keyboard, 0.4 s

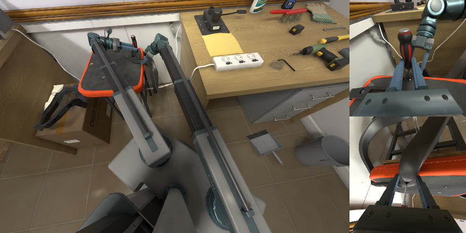R -233 619 785, -64 74 21, -27 4 -96, 47. L -272 525 795, 91 35 22, 24 0 -97, 20. Camera 1211, 0 89 45, 100 0 0

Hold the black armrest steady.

R> x9 L> a3 r4 e5 l1 x20
